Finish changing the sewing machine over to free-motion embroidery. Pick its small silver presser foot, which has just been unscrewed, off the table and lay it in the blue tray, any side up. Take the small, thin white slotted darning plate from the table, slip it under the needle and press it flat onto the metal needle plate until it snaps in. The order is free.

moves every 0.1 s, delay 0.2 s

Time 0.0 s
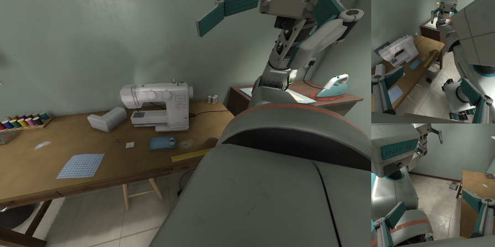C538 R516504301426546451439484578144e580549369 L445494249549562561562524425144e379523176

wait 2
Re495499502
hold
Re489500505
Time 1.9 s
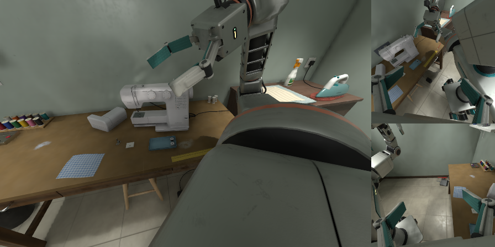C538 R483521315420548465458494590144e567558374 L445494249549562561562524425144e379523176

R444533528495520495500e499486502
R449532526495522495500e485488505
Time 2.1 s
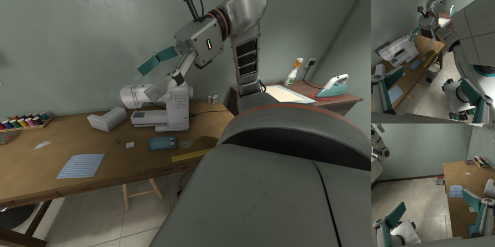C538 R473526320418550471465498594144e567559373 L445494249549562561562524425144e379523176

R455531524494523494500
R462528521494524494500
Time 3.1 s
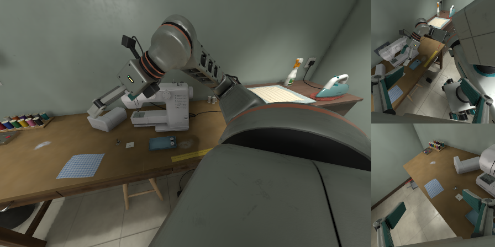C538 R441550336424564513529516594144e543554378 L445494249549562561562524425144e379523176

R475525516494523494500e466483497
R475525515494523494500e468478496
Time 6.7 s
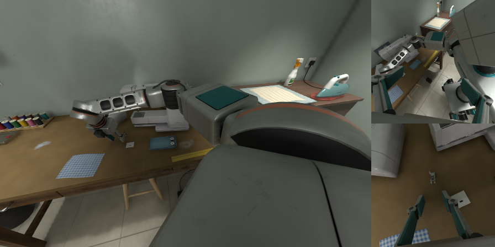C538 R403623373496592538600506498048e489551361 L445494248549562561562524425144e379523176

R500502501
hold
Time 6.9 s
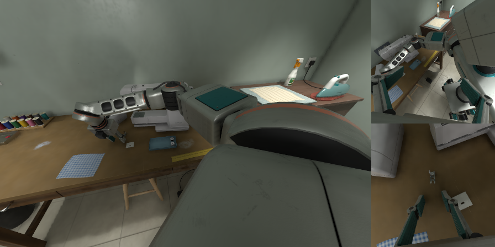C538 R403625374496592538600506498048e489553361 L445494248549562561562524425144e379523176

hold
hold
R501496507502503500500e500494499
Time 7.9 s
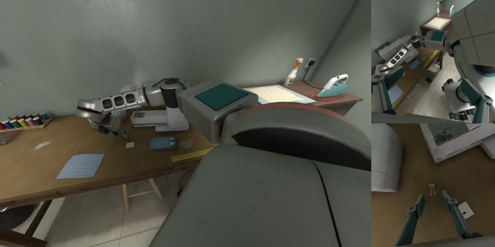C538 R405623383499590544599507489048e488550361 L445494249549562561562524425144e379523176

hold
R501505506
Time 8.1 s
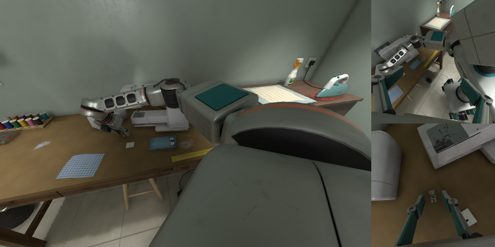C538 R406623388500589545599507486048e489550361 L445494249549562561562524425144e379523176

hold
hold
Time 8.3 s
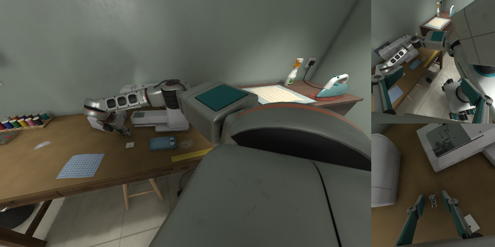C538 R406625391500589545599507486048e489551361 L445494249549562561562524425144e379523176

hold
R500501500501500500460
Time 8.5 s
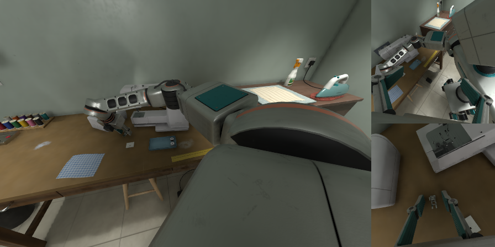C538 R406625391500589545599507486048e489552362 L445494249549562561562524425144e379523176

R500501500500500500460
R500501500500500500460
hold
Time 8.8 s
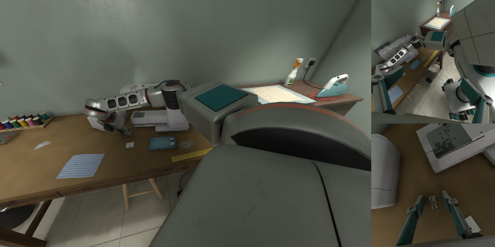C538 R406625391500589545599507486048e489552362 L445494249549562561562524425144e379523176

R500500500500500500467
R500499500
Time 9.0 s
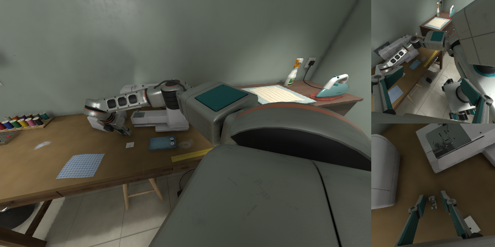C538 R406625391500589545599507486032e489552361 L445494249549562561562524425144e379523176

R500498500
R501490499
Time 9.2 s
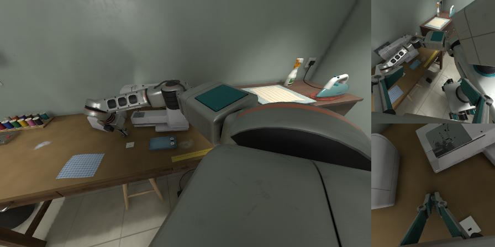C538 R406625391500589545599507486009e489552361 L445494249549562561562524425144e379523176

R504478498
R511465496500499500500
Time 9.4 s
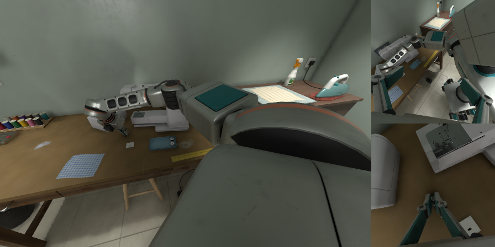C538 R406625391500589545599507486009e489551362 L445494249549562561562524425144e379523176

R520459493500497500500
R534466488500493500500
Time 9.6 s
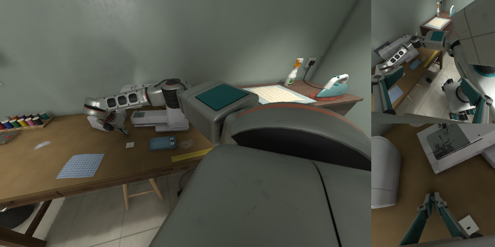C538 R407621391500589545599507486009e491548363 L445494249549562561562524425144e379523176

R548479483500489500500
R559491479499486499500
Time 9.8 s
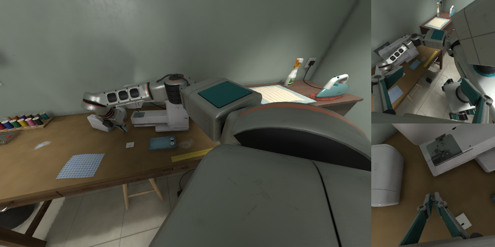C538 R409616390499589546599507487009e493546364 L445494249549562561562524425144e379523176

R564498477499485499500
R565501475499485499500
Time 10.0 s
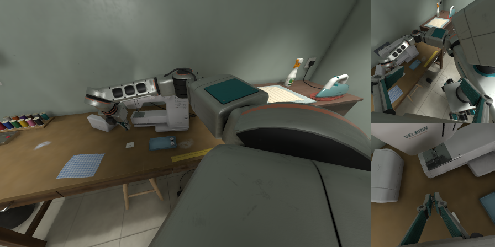C538 R416611387496589546599508493009e501542369 L445494249550562561562524425144e379523176

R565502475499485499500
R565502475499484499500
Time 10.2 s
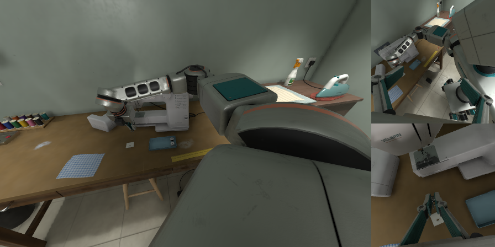C538 R429610383491589545600508504009e519541375 L445494249550562561562524425144e379523176

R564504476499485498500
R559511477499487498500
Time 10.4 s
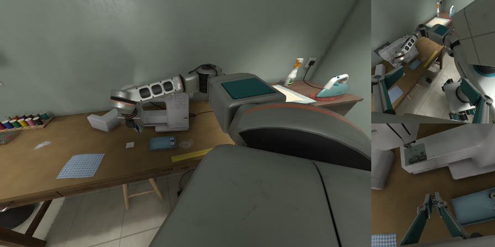C538 R437610380488589545599508511009e525541376 L445494249550562561562524425144e379523176

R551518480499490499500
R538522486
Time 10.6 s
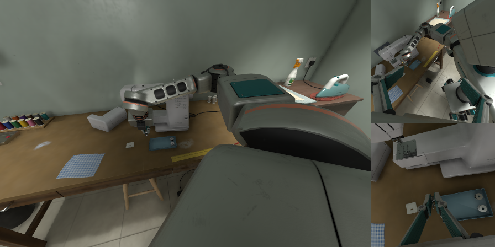C538 R448611376484589543598508520009e536542378 L445494249550562561562524425144e379523176

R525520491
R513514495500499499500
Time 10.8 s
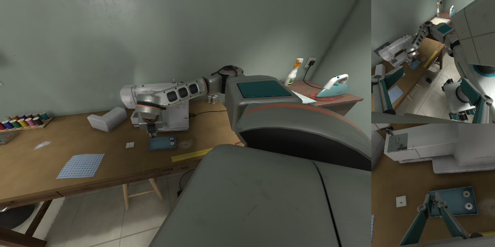C538 R457613373482589542596507526009e545544378 L445494249550562561562524425144e379523176

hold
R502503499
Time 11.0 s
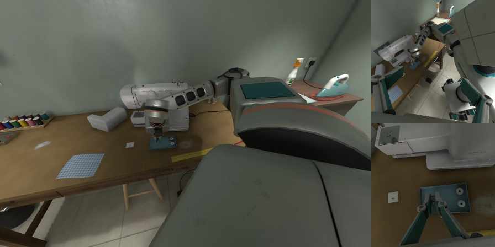C538 R462617371481589541596508528009e550545378 L445494249549562561562524425144e379523176

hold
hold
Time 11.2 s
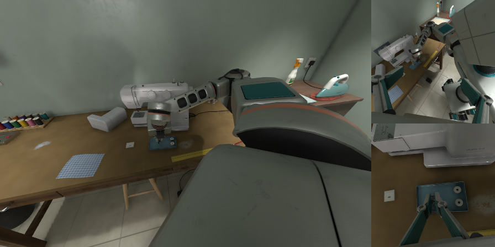C538 R463618370481589541596507529009e551546378 L445494249549562561562524425144e379523176

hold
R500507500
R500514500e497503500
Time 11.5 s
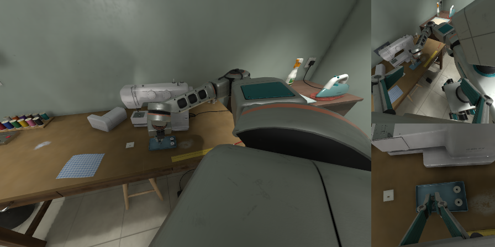C538 R463619370481589541596507529009e551546378 L445494249549562561562524425144e379523176

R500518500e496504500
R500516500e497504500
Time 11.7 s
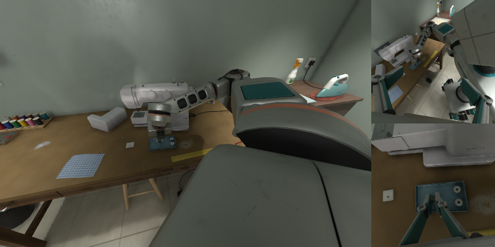C538 R463620370481589541596507529009e551546378 L445494249549562561562524425144e379523176

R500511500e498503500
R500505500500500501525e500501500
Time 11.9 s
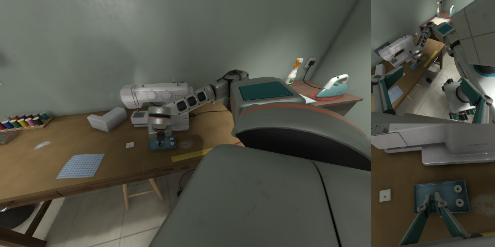C538 R463623370482589541596507528009e550547378 L445494249549562561562524425144e379523176

hold
R500500500
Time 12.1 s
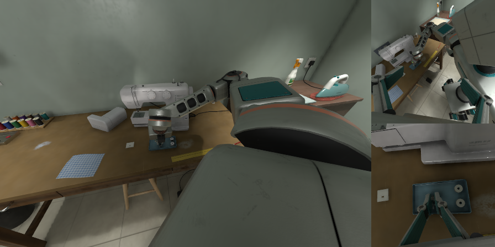C538 R463625370481589541596507529009e550548378 L445494249549562561562524425144e379523176

hold
hold
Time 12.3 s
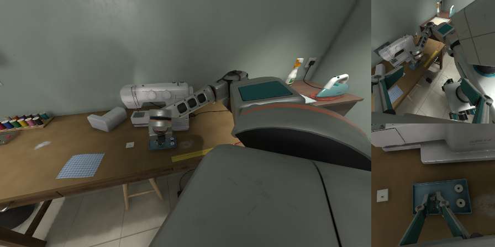C538 R463625370481589541596507529034e550547378 L445494248549562561562524425144e379523176

hold
hold
hold
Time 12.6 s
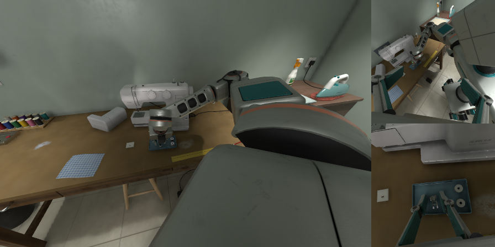C538 R463625370481589541596507529034e551547378 L445494248549562561562524425144e379523176

R500489500
R499477500500500500505
R491464498503500500500
R481460496507501500510
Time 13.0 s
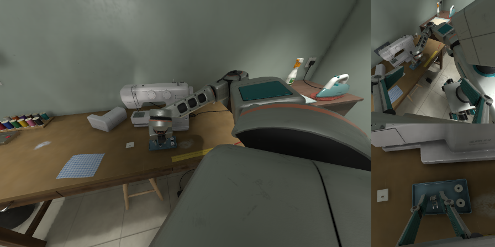C538 R464624370481589541596507529034e551547378 L445494248549562561562524425144e379523176

R463471492513502501500e444481501
R447488489518503502504e414475495
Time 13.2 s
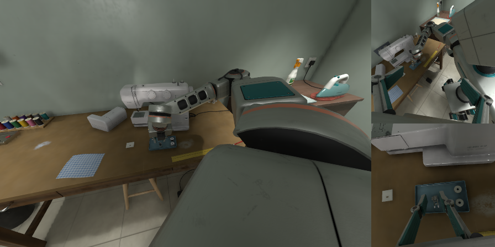C538 R463619370480589542596508529034e551545378 L445494248549562561562524425144e379523176

R438501487521503502500e394465484
R435506487522503503504e385459469
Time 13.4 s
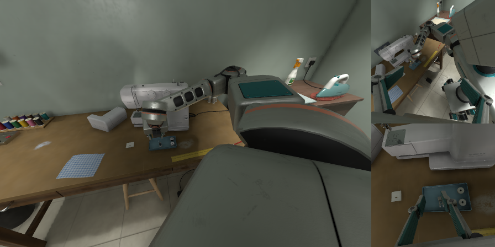C538 R458613369480586547596506528044e544543378 L445494249549562561562524425144e379523176

R438506488522503503500e391460458
R442506489521503503500e400472450
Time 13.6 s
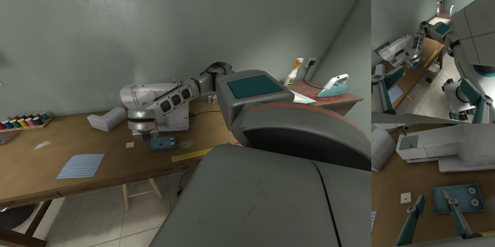C538 R448613367481580557596504527048e527538376 L445494249549562561562524425144e379523176

R451505491518502503500e421485453
R462504492514501502500e442494461
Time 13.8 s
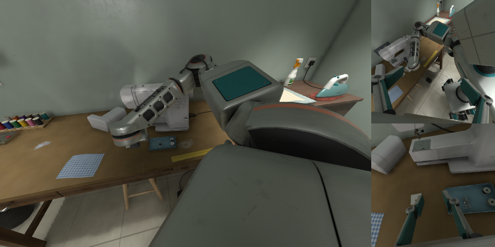C538 R437614365481572567597502526052e508531370 L445494249549562561562524425144e379523176

R476502495
R489501497504500501500
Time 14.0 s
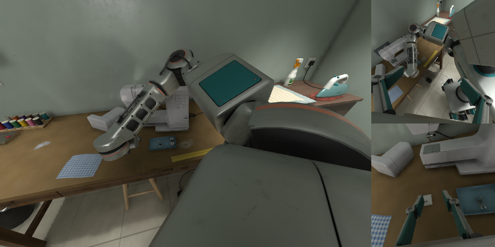C538 R428615363481563575597501524052e493527362 L445494249549562561562524425144e379523176

hold
hold
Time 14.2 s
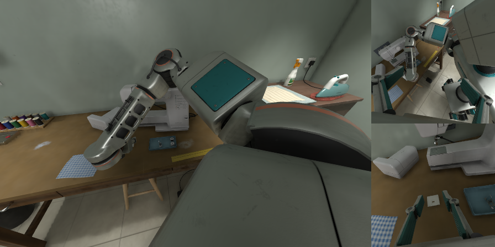C538 R423615362481558579597500524052e486527356 L445494249549562561562524425144e379523176

hold
hold
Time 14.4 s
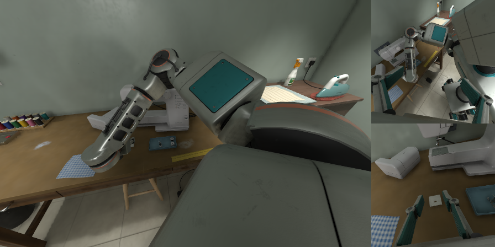C538 R422615362481557580597500523052e484527355 L445494248549562561562524425144e379523176

R500500500
R499503501500500500497
R499510505
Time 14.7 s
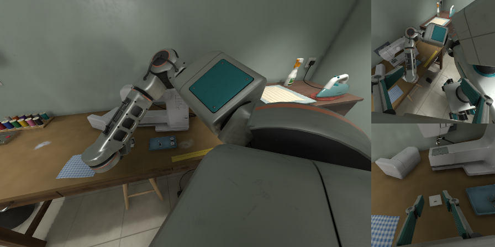C538 R422615362480557580597500524052e484527355 L445494248549562561562524425144e379523176

R498518509500500500496e496510499
R498523511e496510499
